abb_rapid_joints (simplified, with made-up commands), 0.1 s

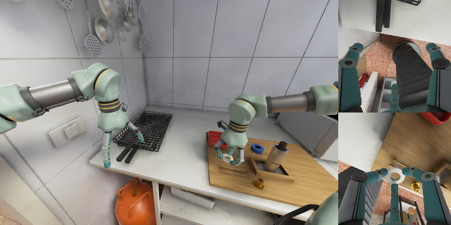R joints -1 119 -4 125 -92 82 -43, 321 -430 105, 0 0 -100, -64 -77 0, 37, tips 0 -26 146, 24 14 146, -23 13 146. L joints 111 9 -87 82 -113 122 -57, 482 -16 203, 0 0 -100, 0 -100 0, 142, tips 0 82 147, 71 -41 147, -71 -41 147. Torso joints 303. Base. Camera 108 -42 499, 81 -39 -44, -43 -90 0
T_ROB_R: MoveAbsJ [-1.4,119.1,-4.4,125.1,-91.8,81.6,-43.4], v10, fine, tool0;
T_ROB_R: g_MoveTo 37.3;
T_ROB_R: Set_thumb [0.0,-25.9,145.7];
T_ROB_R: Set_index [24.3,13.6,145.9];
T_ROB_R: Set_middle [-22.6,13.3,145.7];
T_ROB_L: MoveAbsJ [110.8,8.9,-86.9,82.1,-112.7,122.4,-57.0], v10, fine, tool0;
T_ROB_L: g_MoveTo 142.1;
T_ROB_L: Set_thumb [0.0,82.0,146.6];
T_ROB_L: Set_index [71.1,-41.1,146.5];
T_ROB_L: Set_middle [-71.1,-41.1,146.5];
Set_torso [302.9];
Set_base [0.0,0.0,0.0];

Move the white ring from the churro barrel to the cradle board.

T_ROB_R: MoveAbsJ [-1.9,118.6,-4.7,125.7,-92.6,80.8,-42.3], v30, fine, tool0;
T_ROB_R: g_MoveTo 22.9;
T_ROB_R: Set_thumb [0.0,-17.3,142.8];
T_ROB_R: Set_index [11.8,6.0,140.8];
T_ROB_R: Set_middle [-11.1,8.6,141.7];
Set_base [0.1,0.0,0.0];
